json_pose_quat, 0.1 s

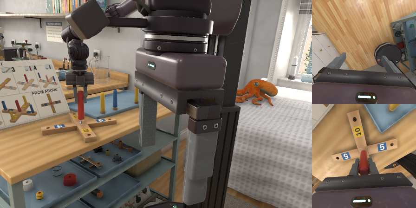R 391 -283 128, 0 0 -100, -100 3 0, 26. L 375 520 284, 0 1 -100, 0 -100 -1, 110. Base. Camera 487 731 419, -39 -87 -29, -92 39 6
{"right": {"position": [0.391, -0.283, 0.128], "rotation": [0.000, 0.696, -0.718, -0.003], "gripper": 0.026}, "left": {"position": [0.375, 0.520, 0.284], "rotation": [0.003, -1.000, 0.001, 0.000], "gripper": 0.110}, "base": [0.000, 0.000, 0.000]}

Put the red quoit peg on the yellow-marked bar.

{"right": {"position": [0.391, -0.283, 0.126], "rotation": [0.000, 0.696, -0.718, -0.002], "gripper": 0.000}, "left": {"rotation": [0.004, -1.000, 0.001, 0.000]}}
